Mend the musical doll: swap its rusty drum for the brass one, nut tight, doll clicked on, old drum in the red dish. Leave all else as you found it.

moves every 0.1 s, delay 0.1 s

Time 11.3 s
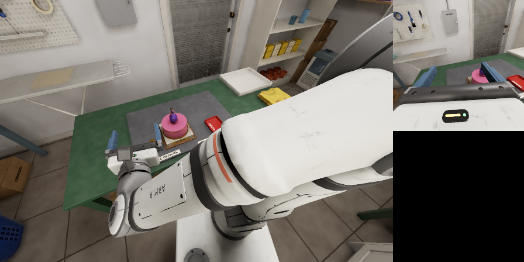C552 R455580317471508595596505528110e541515270

hold
R501500501499501500500
R501501501498502499500
R502503503495505498500
R504505505491509498500
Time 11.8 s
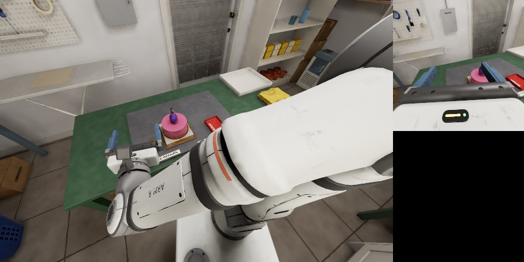C552 R456580317475511596597504525110e541515270

R506505507489512498500
R507506508488513498500
R506507507487513498500
R506507507486513499500
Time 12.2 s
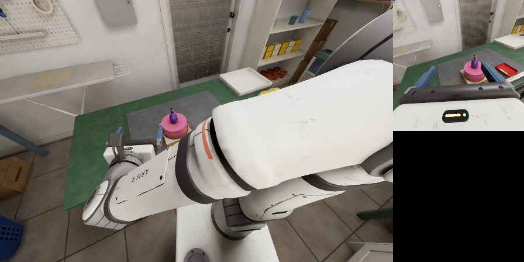C552 R458583320493529596600504506110e539514270

R506506506486513499500
R506506506486514500500
R506506506487514501500
R506506506487513501500
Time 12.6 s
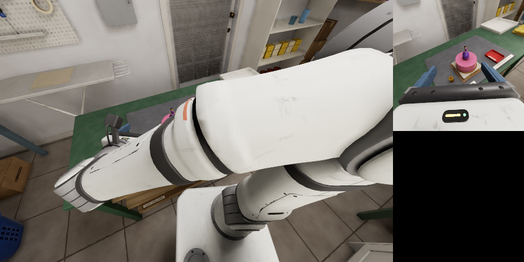C552 R461586323511547587599503486110e536514270

R506506506487513502500
R505506505486513503500
R505506505487513504500
R505506505487513504500
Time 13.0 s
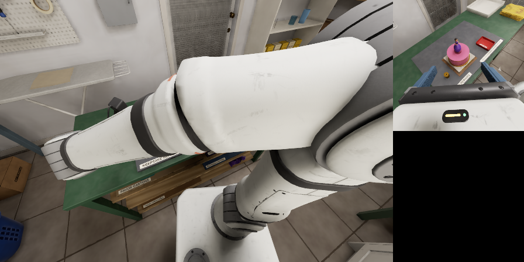C552 R463588325524564573594502467110e533515270

R505506505487514505500
R504506505488514505500
R504506504488513506500
R503505504488513507500
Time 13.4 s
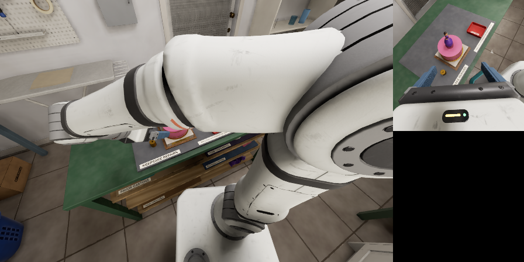C552 R465591327531578554586501449110e530515271

R503505505489513508500
R503505505489513508500
R503505504489513508500
R502505504490513509500
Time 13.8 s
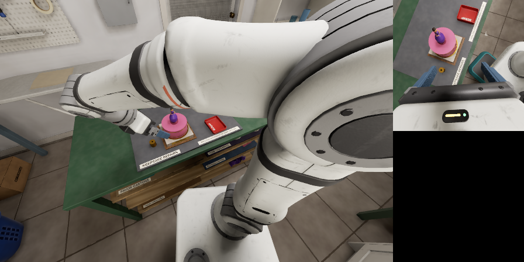C552 R466593329530589534574501433110e529515273

R501505505490513510500
R502504505491513510500
R502504506492511509500
R502504507494508508466
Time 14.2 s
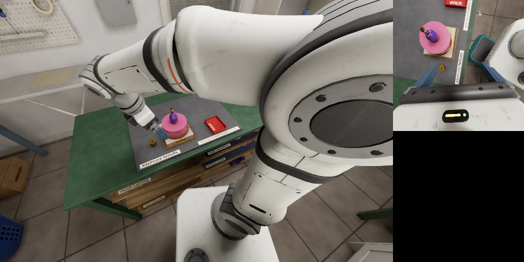C552 R467595331522596517561500421110e530515274

R503505510497500504500
R505505513501490499500
R506505515504484495500
R506505515505482495500
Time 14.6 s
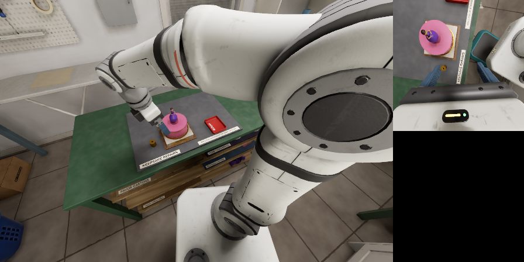C552 R468597337520596519569500427080e530515275

R505505516505482495500
R505505516506482496500
R505506516506482496500
R505505516506482496500
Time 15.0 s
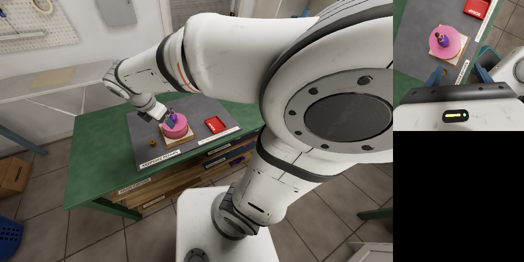C552 R470600343519593531585500448076e531515274

R505505516506483497500
R504505516506483498500
R504505516507482498500
R504505516507482498500
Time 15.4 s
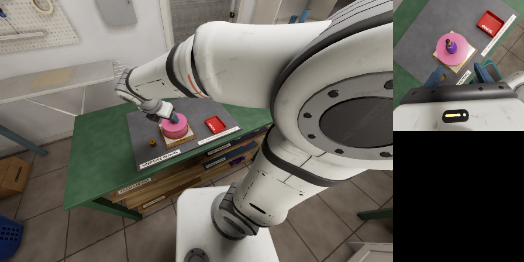C552 R472602350513589544596500471076e533515273

R503504515507483499500
R503504514506485499500
R502503511505488499500
R501502507503492500500
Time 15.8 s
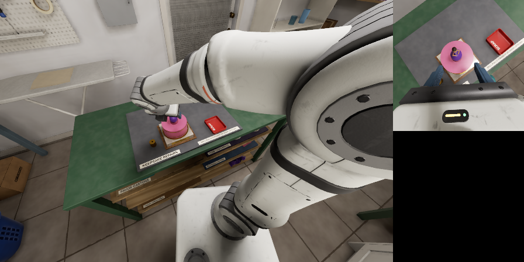C552 R473604356504584553600500493076e535514271

R501501503502495500500
R501500501501498500500
hold
hold
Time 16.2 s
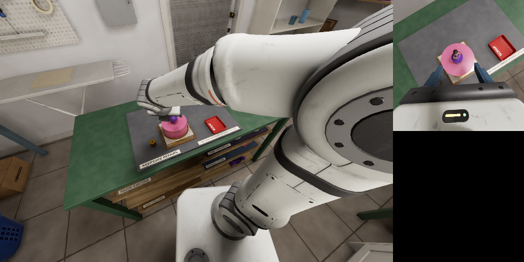C552 R474604357502583555600500497076e536514271

R500501501
R499504505
R498509510500500500482
R498519516
R499527520
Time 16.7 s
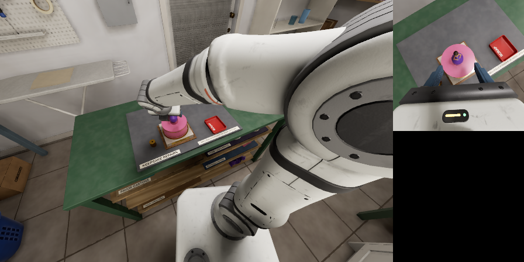C552 R473607360502583555600500497072e532515274

R500527519
R500522514
R500515509
R500511507
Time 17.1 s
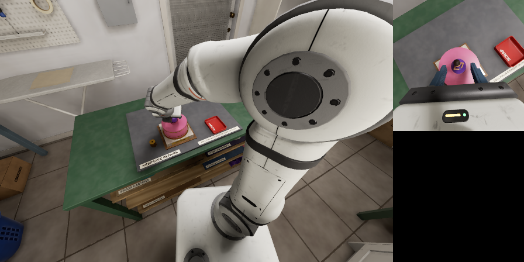C552 R473617367502584555600500497058e525516281

R501506504
hold
R500499500
R499499500500500500460
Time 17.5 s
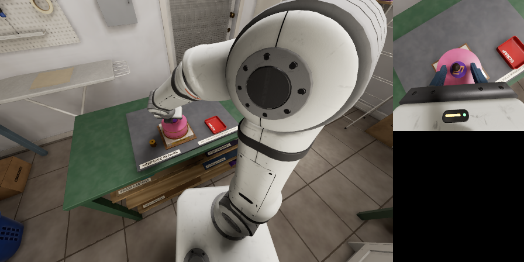C552 R473619368502583555600500497058e525516282

R500499500500500500460
R500500500500500500460
R500500500500500500460
R500500500500500500460
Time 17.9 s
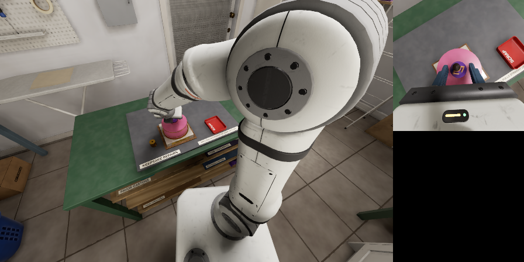C552 R473619369502583555600500497041e524516283

R500500500500500500461
R500499500
R500497500
R500494500
R500490500
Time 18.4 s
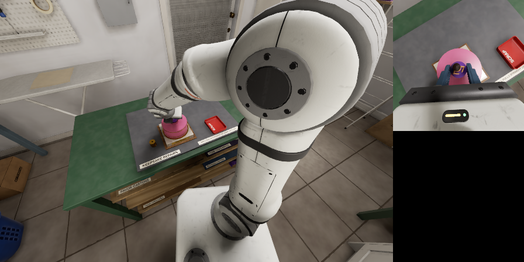C552 R473619368502583555600500497038e525516282

R500490500
R500492500
R500493500
R500495500
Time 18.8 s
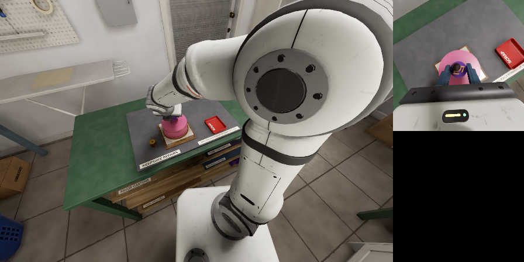C552 R473615368502584555600500497038e526516281

hold
hold
hold
R499494500
R496489500
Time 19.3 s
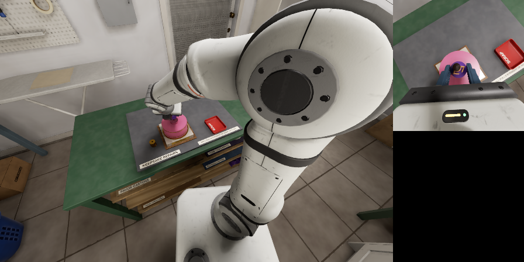C552 R473614368502583555600500497038e527516280

R487493499500498500500
R477502498500495500500
R464511497500493500500
R455518496500492501500
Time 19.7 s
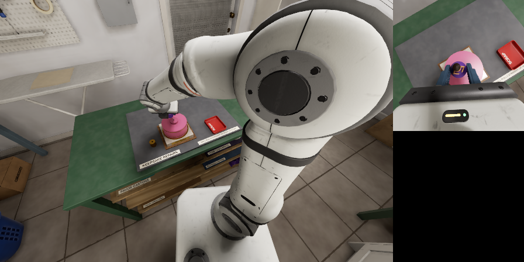C552 R466612368500583555600500501038e523516282

R450522496500491501500
R449524495500490500500
R451527495500489500500
R456532496500490501500
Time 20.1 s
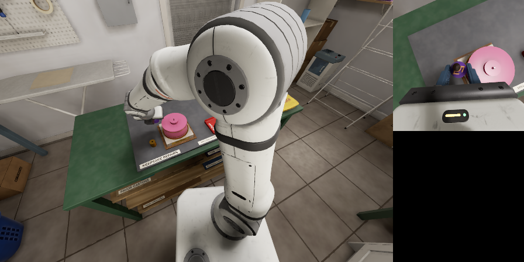C552 R445622366492583555599499515038e509521290

R467538497500493501500
R479540498
R490534499
R497524499
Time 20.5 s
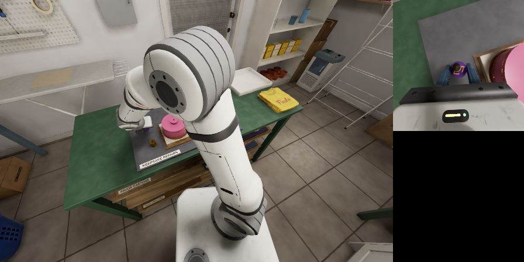C552 R433638365488583554597500522038e497527296

R501516499
R501511499
R500506500
hold
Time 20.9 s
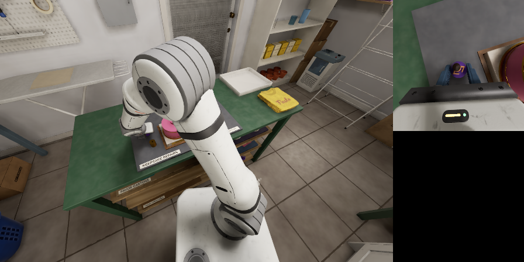C552 R432644364487583554597500523038e494529298

hold
R500500500500500500518
hold
hold
hold
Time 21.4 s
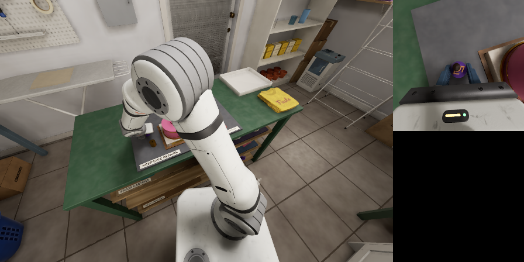C552 R432644365487583554597500523046e494529298

hold
hold
R500499500
R501494499
R501486498
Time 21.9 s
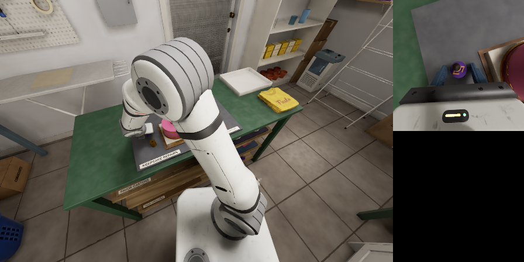C552 R432644364487583554597500523056e494528297

R502473495
R504461492
R511454491
R520454492500501500510
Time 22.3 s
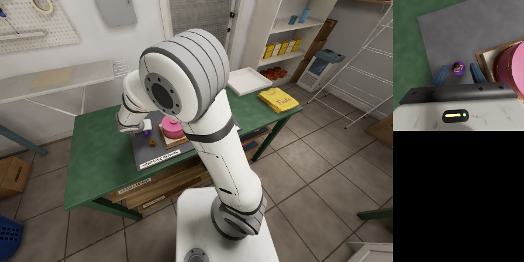C552 R434631362487583554597500523056e504523291

R533462495500505500500
R544471498500510500500
R551481501499512499500
R553488503499512499500
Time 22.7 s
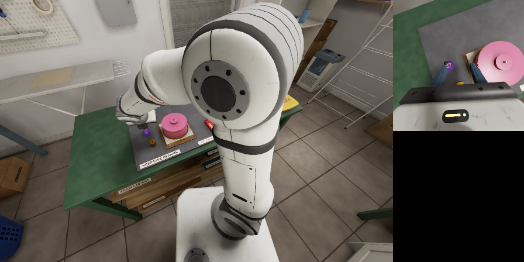C552 R449617360492583555599501514056e519517283

R551492503500510499500
R546493503500509500500
R534495502500507500500
R521497502
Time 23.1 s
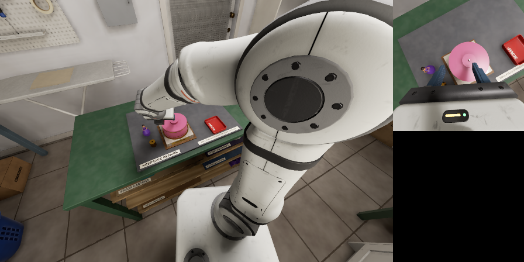C552 R469613362500584555600501500066e529515277

R509499501500502499500
hold
hold
R500503502501500500494
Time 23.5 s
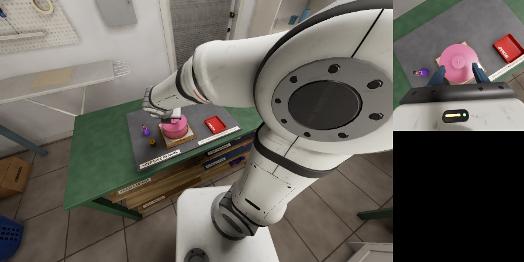C552 R473613362502584555600500497066e530515276

R500507505
R500514509
R500518511
R501517511
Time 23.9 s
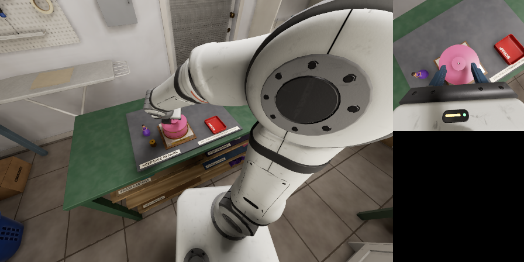C552 R473617365502583555600500497060e526516280

R500513508
R500510506
R500508505
hold
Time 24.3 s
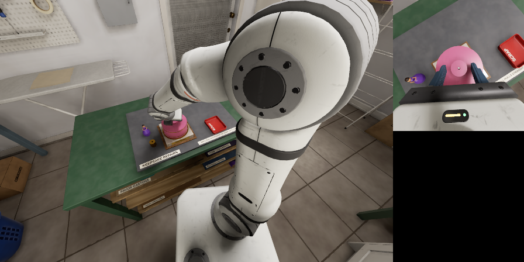C552 R473622368502583555600500497060e523517284

R500501501
hold
R500500500500500500476
hold
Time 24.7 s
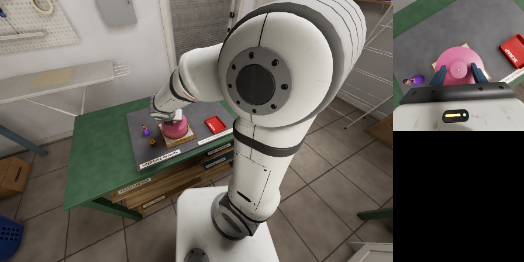C552 R473623369502583555600500497059e523517284

hold
hold
hold
hold
R500500500500500500493
R500500500500500500504
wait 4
R500493500
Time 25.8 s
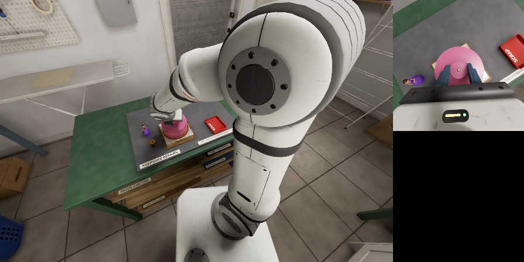C552 R473623369502583555600500497041e523517284

R500485500
R500476500
R500471500
R500468500
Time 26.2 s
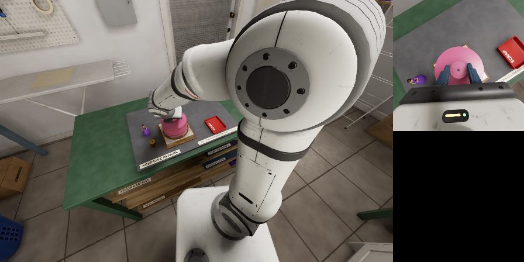C552 R473616369501583555600500497041e526516280

R500468501
R500469501
R500469501
R504473506
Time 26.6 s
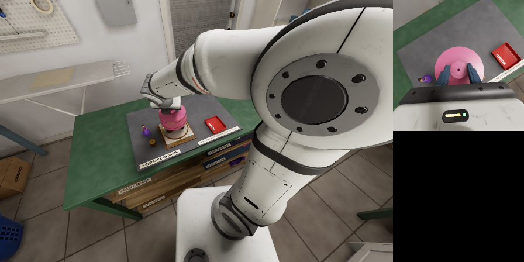C552 R473603369502583555600500497041e531515276

R509479512500501500500
R516495522500505500500
R522510530500509500500
R526521537500510499500
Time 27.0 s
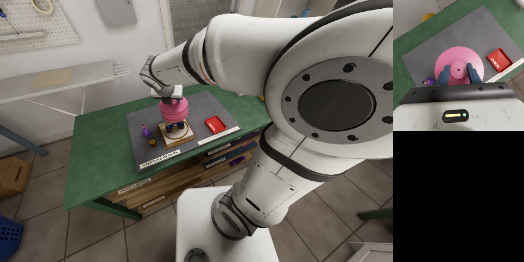C551 R477597376504583555600500492041e530515279

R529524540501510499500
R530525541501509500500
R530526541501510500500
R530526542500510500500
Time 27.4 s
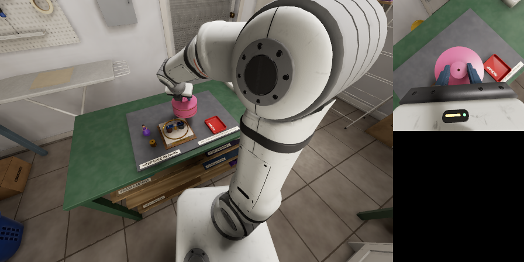C552 R489608392512583554598500479041e525518292

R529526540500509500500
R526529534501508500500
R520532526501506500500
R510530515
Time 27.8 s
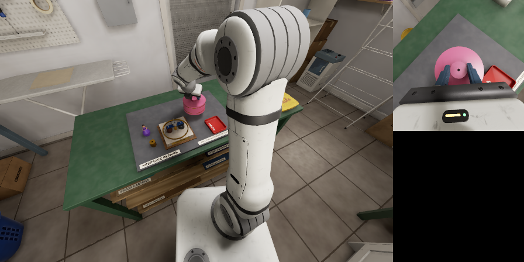C552 R501620408519583552594500466041e521523307

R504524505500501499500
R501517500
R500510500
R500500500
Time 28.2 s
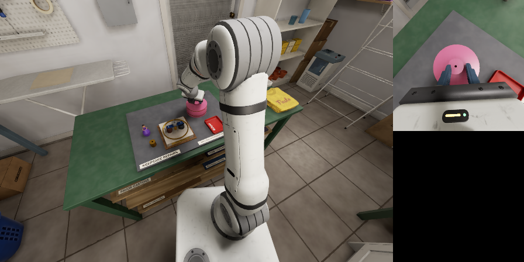C551 R503628411520583552593500464035e520525311

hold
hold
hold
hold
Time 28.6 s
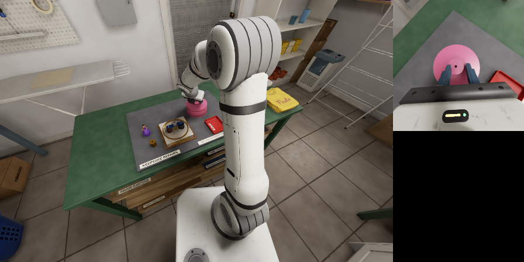C552 R503628411520583552594500465035e520525311

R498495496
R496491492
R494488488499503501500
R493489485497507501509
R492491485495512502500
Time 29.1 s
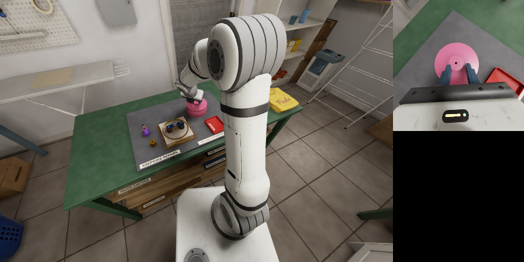C552 R501624407521584550592500462035e520523307

R491494485494516503500
R490497484494517504500
R489497482494517504500
R489496481494517504500
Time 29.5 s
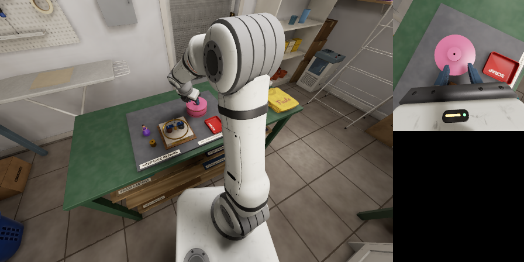C552 R497622400527589538582500442044e518524306

R488495481494517505500
R488495481494517506500
R488495481495517506500
R487495482495517506500
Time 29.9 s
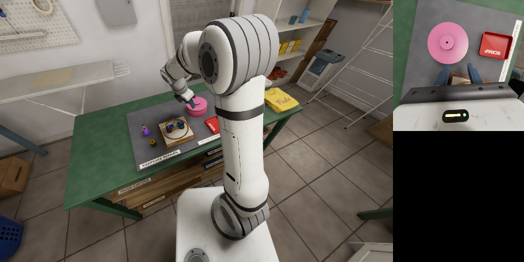C552 R492620392527593523565500424044e517524306

R487495482496517506500
R487496482496517506500
R487495482496517506500
R487495482497517507500
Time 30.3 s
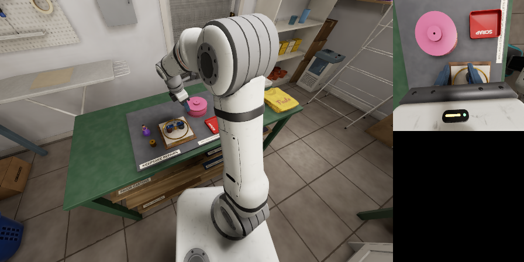C552 R486618384523597511544500410044e516523305

R487495482498517507500
R486495482498517507500
R486495483498517507500
R486496483498517508500
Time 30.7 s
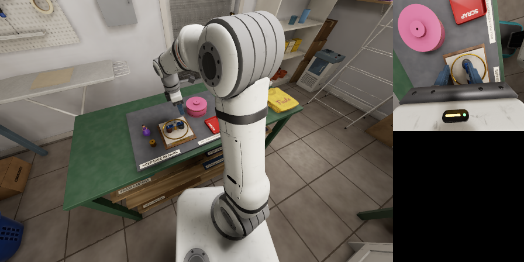C552 R481616377515599503521500402044e517522302

R487495484499517508500
R489496487500517507500
R491499490500516507500
R492503491500512506500
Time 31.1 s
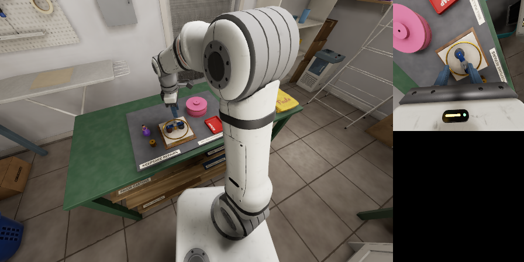C552 R476615371505600500496500400044e519520298

R493506491500507503500
R494510493500503501500
R497513496
R499509498
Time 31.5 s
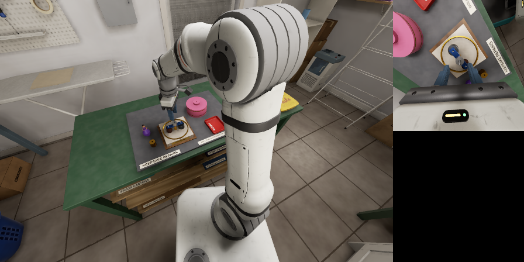C552 R473618368500600500486500401044e519520298

hold
hold
hold
hold
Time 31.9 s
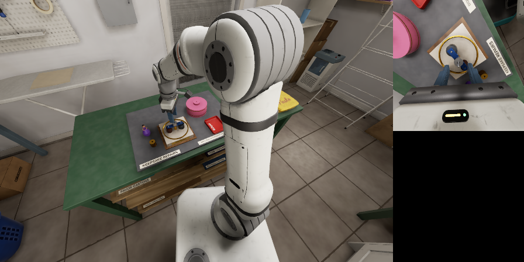C552 R473619367500600500487500401044e519520298

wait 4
R500506500500500500494
R500513500
R500519500501501500500
R501520499
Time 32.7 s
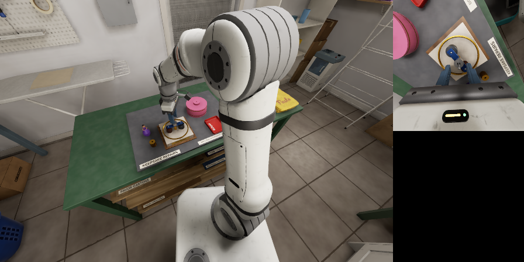C552 R473624367500600500486500401038e518521299

R501518499
R500514500
R500507500
hold
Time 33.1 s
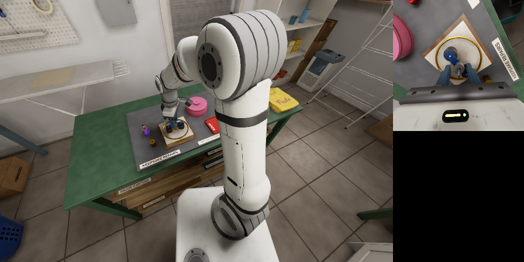C552 R473630367500600501486501401038e516522301

hold
R500500500500500500462
hold
hold
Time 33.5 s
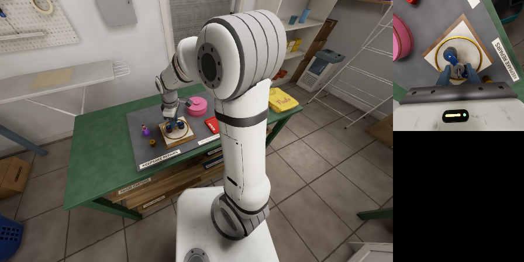C552 R473630367500600501486501401036e516522301

hold
hold
hold
R500500500500499500500
R500499500500492501500
